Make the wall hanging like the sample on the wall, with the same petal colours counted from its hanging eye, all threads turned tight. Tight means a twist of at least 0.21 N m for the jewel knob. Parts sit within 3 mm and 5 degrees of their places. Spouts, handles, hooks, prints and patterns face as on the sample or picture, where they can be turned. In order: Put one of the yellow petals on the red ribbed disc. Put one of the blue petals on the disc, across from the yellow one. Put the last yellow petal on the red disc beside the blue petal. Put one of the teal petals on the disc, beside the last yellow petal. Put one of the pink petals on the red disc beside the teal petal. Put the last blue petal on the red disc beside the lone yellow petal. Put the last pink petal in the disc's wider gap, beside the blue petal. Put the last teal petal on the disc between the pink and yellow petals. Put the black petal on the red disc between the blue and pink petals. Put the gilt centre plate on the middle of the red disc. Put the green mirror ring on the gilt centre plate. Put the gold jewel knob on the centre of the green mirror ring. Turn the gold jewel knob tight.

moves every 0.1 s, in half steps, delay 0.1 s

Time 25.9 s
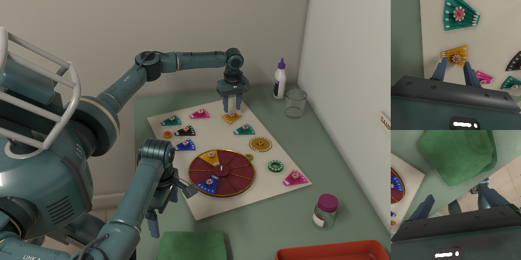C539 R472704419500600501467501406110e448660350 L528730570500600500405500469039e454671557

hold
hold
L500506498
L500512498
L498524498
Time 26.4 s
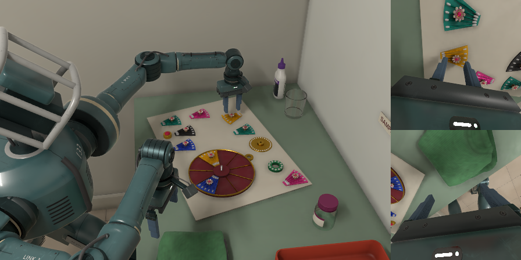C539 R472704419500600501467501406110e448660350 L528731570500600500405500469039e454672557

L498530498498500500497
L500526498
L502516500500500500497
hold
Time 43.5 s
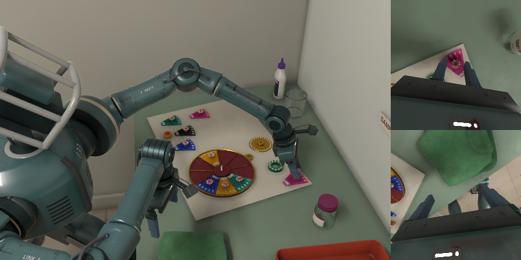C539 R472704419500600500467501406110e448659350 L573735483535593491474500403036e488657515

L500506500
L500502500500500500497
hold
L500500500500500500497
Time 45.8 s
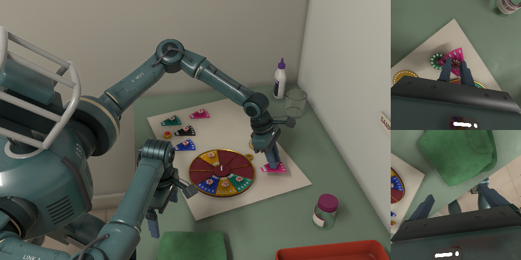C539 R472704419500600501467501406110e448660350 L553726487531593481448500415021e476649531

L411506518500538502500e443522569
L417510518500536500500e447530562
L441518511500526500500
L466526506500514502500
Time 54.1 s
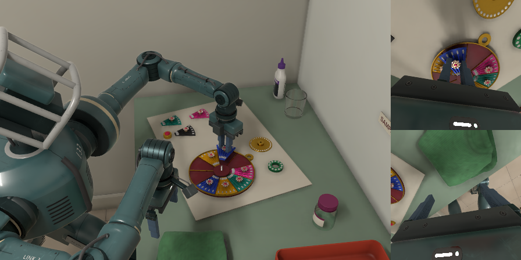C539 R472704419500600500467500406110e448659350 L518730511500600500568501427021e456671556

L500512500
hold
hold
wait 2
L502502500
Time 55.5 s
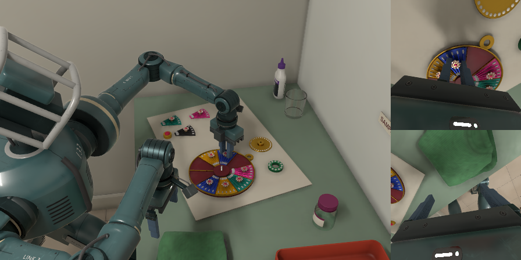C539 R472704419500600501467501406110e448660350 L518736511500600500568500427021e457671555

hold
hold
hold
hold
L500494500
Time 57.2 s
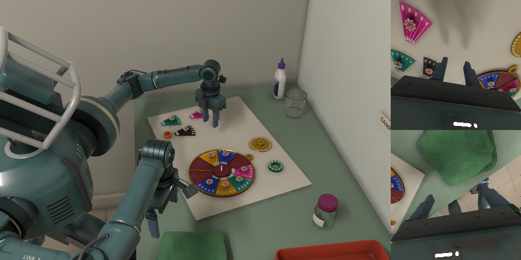C539 R472704419500600501467501406110e448660350 L506728550500600499568499427039e436694562

L469504603e468506504
L469504597
L476506581
L485506553
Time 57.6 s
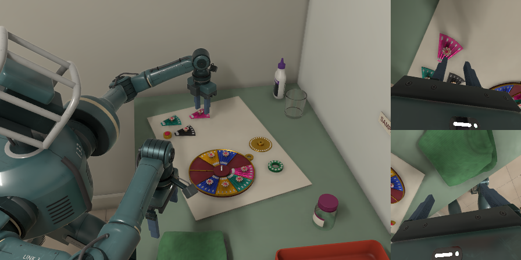C539 R472704419500600501467501406110e448659350 L499729572500600499568499427039e429698563

L493506526
L498504510
hold
L502500500
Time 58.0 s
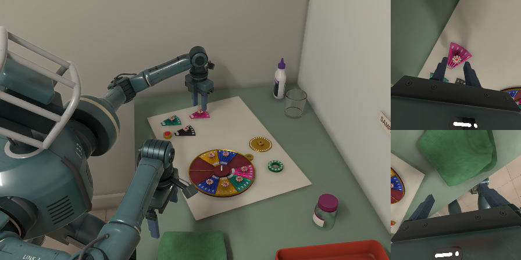C539 R472704419500600501467501406110e448659350 L497730577500600500568500427039e427699563

hold
hold
hold
L502504500
L502510498
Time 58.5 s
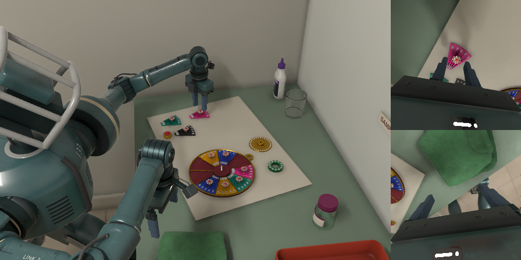C539 R472704419500600501467501406110e448659350 L498730577500600500568500427039e427698563

L502520498
L502528498500500500497
L502524500
L500516500498500500497
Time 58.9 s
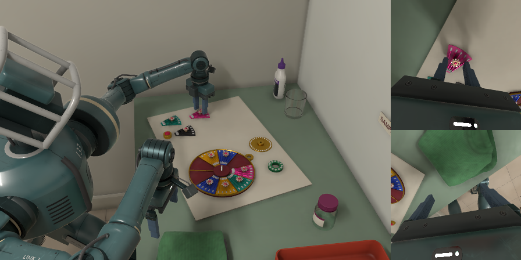C539 R472704419500600500467501406110e448659350 L498735577500600500568500427036e427699562

hold
L500502500500500500497
hold
L500500500500500500497
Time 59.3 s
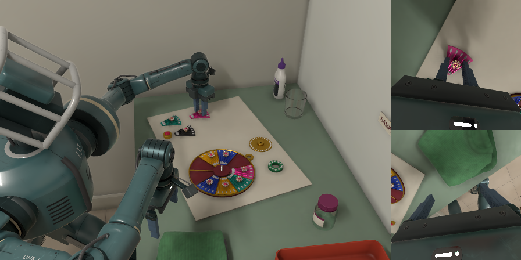C539 R472704419500600501467501406110e448659350 L498736577500600500568500427030e427700562

hold
L500498500500500500497
hold
L500500500500500500497
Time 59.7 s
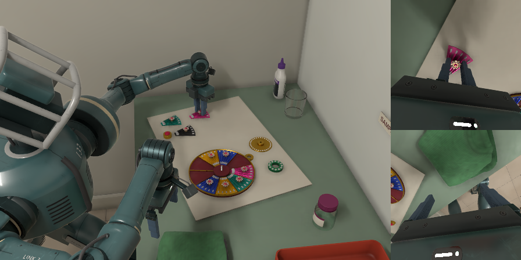C539 R472704419500600501467501406110e448659350 L498736577500600500568500427024e427700562

hold
L500500500500500500497
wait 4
L500494500
L500486500
L500470498500502500500
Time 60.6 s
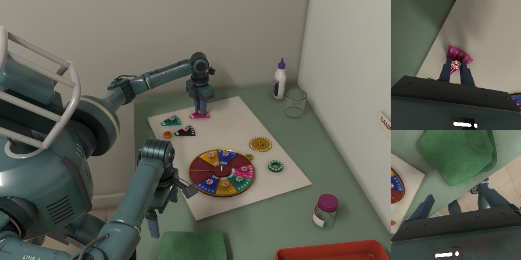C539 R472704419500600500467501406110e448659350 L498735577500600500568500427021e427700562

L500458492500508500500
L499462478500524500500
L498474462500542500500e498494502
L498486450500554500500e492492504
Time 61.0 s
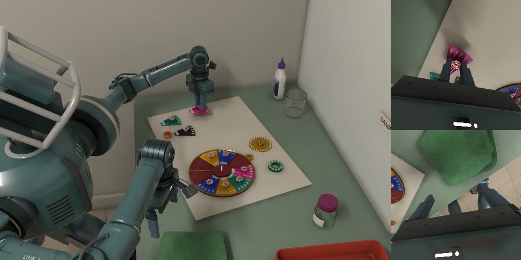C539 R472704419500600501467501406110e448659350 L498728575500600500561500421021e428698563

L499494444500560500500
L499500442500562498500
L499500442500562498500
L497500442500562500500
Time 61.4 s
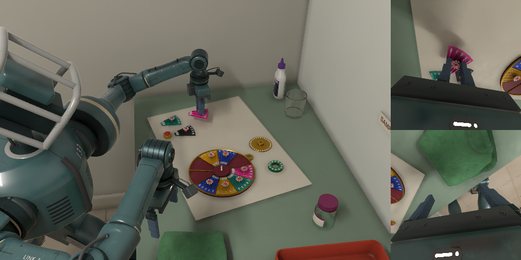C539 R472704419500600501467500406110e448660350 L498726563500600500522500402021e427698563

L499500444500562500500
L499500442498562500500
L499498442498562500500
L499498442500562500500e508486502
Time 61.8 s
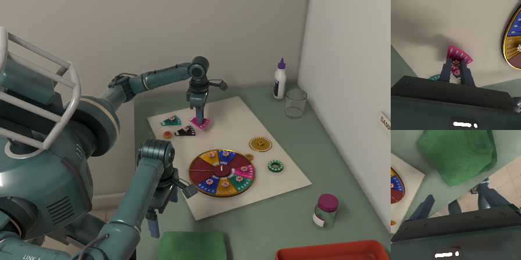C539 R472704419500600500467500406110e448660350 L497726550500600500474500403021e428698563

L497500444500562500500e508486502
L497500442500562500500e514486501
L499498442498562500500e516484501
L499498442498562500500
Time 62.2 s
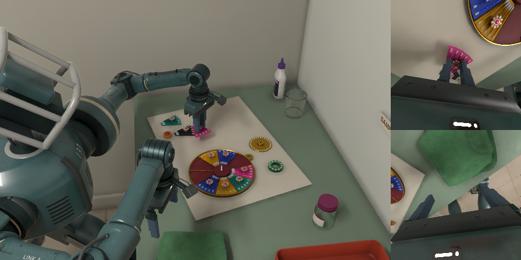C539 R472704419500600500467500406110e448660350 L497726537500600500432500426021e430695563

L499500442500562498500
L499500444500562498500
L499498442500562500500
L499498442500562500500
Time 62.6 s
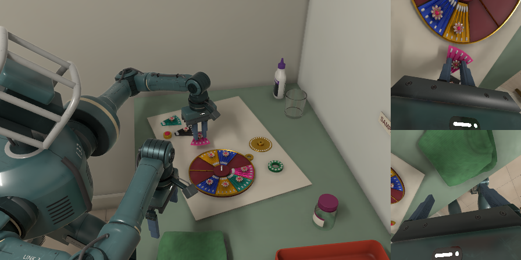C539 R472704419500600500467500406110e448659350 L496726524500600500406500466021e435691563

L499500442500562500500
L499500442500562500500
L499498442498562500500
L499498442498562500500
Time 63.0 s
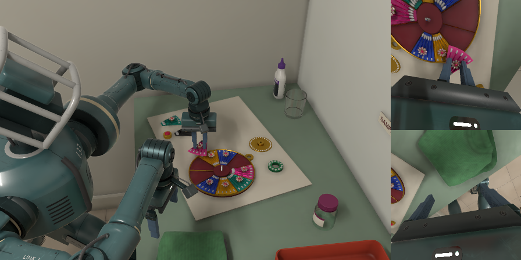C539 R472704419500600500467500406110e448659350 L496726511500600501401500513021e442684562

L501500442500562500500
L499500442500562500500
L499500444500560500500
L498506450500554500500
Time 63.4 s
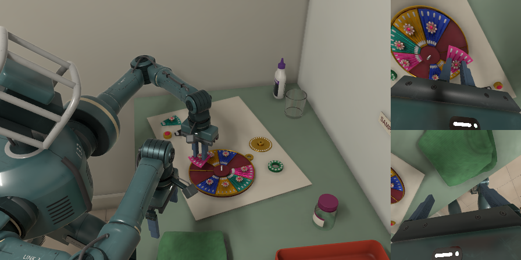C539 R472704419500600500467500406110e448659350 L496726498500600500418499557021e451675558

L500514458498544500500
L499520474498528500500
L500524490500512498500
L500520496
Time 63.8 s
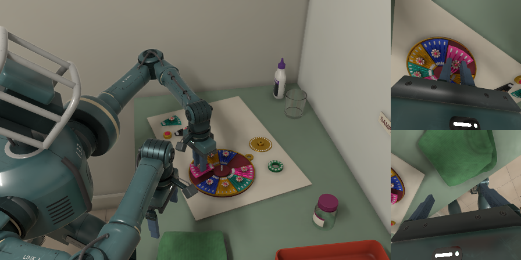C539 R472704419500600500467500406110e448659350 L495729489499600500441500581021e458668554

L500512500
L500506500
hold
hold
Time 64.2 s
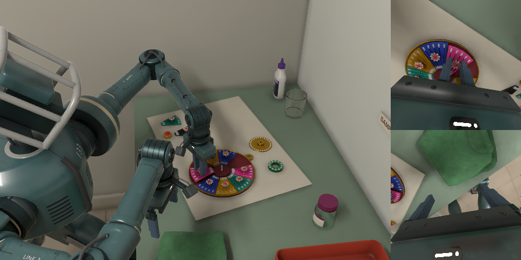C539 R472704419500600500467501406110e448659350 L495732488500600500442500582021e459668554

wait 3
L500502500
L500508498
L498512498
L498512500
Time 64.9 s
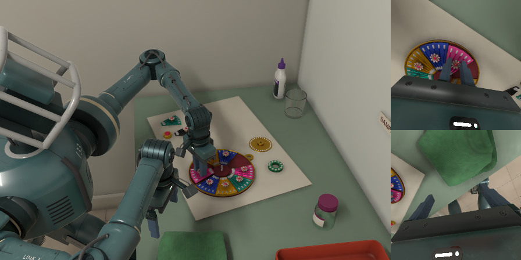C539 R472704419500600501467501406110e448659350 L495734488500600500442500582021e459668554

L500512500
Le502490496
L500504500500500500518
hold
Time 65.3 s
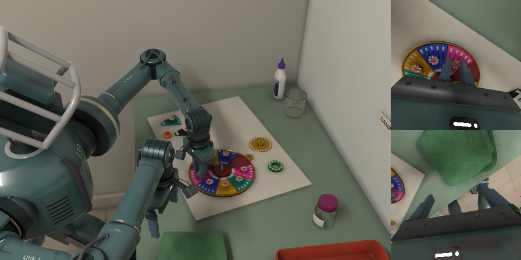C539 R472704419500600501467501406110e448660350 L495735488500600500442500582021e459668553

L500502500
hold
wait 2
L500494500
L500486500
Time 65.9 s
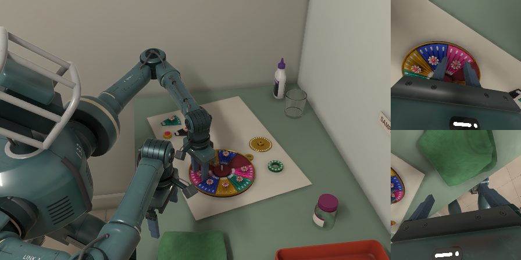C539 R472704419500600501467501406110e448660350 L495736488500600500442500582039e459667553

L498474504
L495464514
L488470541
L479482567498500502500
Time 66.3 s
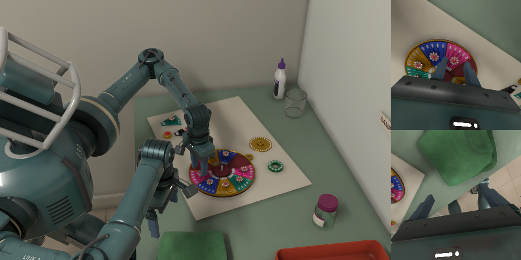C539 R472704419500600501467501406110e448660350 L495730489500600500442500582039e457668555

L472494587
L467500597
L465504602e407604512
L467504603e408564508
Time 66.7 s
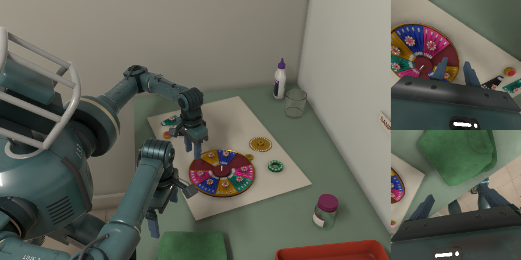C539 R472704419500600501467501406110e448660350 L489728507500600499442501581039e440691562

L465504604502500502500e412542502
L465502606e418536496
L467502605e424518496
L469502605e430510497
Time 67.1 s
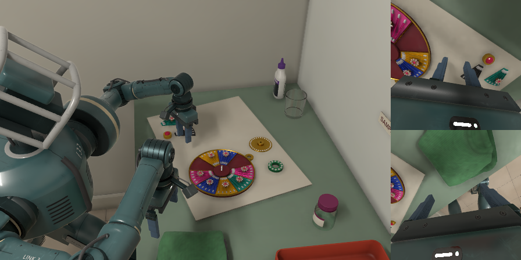C539 R472704419500600501467501406110e448659350 L482728530500600499442501582039e420703562

L467502605e440510493
L469502603500500500500e450506492
L469504599e458498494
L472506589e466494496
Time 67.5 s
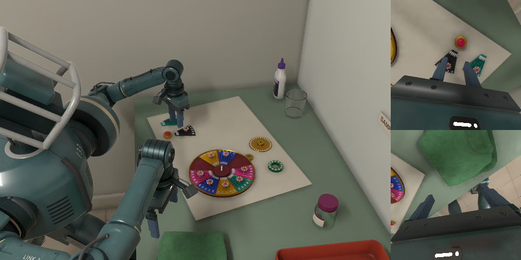C539 R472704419500600501467501406110e448659350 L475728552500600499442501581039e407705560

L481506563
L492506534
L497504514
L500502504
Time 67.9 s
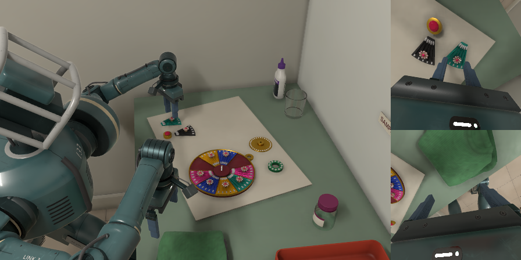C539 R472704419500600501467501406110e448660350 L471729566500600499442501582039e402705559

hold
hold
hold
L500504500
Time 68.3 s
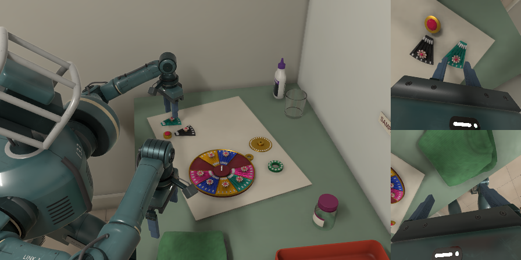C539 R472704419500600501467501406110e448660350 L471729567500600500442500582039e401705559

L500512500
L500522500
L500530500500500500497
L500524500
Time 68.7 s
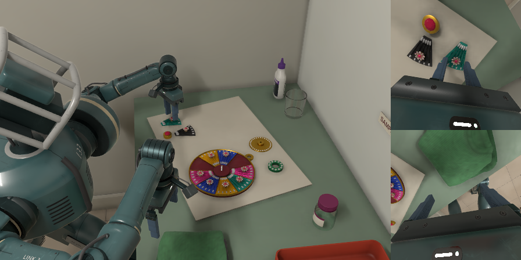C539 R472704419500600501467501406110e448660350 L470733567500600500442500582039e401705559

L500514500500500500497
L500506500
L500502500500500500497
hold
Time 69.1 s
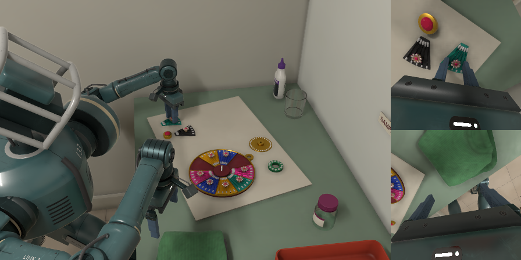C539 R472704419500600501467501406110e448660350 L470736567500600500442500582030e400706558

L500500498500500500497
hold
L500500500500500500497
hold
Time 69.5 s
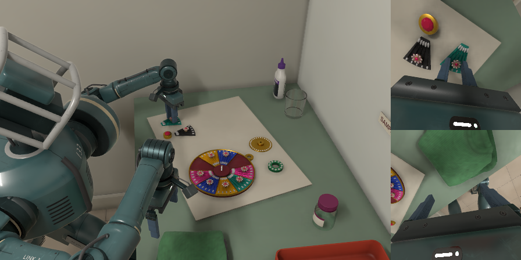C539 R472704419500600501467501406110e448660350 L470736567500600500442500582024e400706558

L500500500500500500497
L500500500
L500500500500500500497
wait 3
L500494500
L500486500
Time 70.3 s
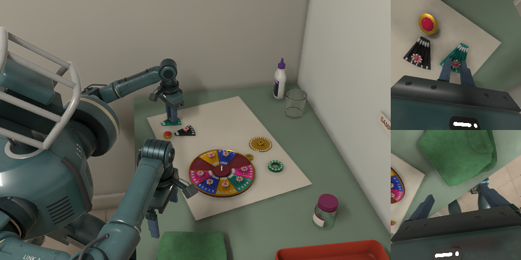C539 R472704419500600501467501406110e448660350 L470736567500600500442500582021e400706558

L500470498500498500500
L502458492500492500500
L509462476500476500500
L518472461500458502500
